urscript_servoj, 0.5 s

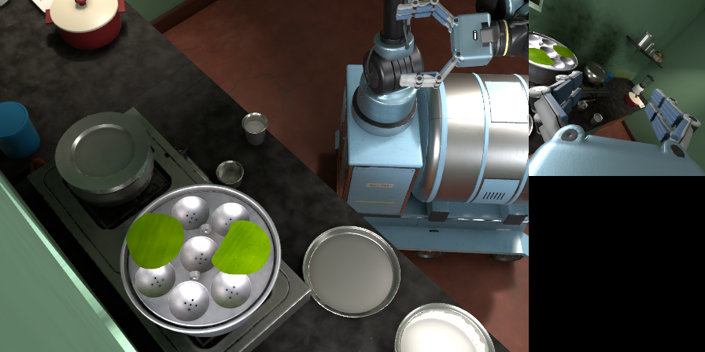R joints -114 -15 86 -82 113 -111, 344 376 516, 99 1 -15, 7 -91 41, 117. Camera 534 1147 1317, 5 -51 -86, -100 -6 -2
servoj([-1.9931, -0.2671, 1.4953, -1.4256, 1.9767, -1.9417])
rq_move(7)

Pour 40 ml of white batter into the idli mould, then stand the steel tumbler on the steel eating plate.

servoj([-1.8701, -0.3921, 1.5313, -1.2616, 1.8317, -1.8477])
rq_move(13)
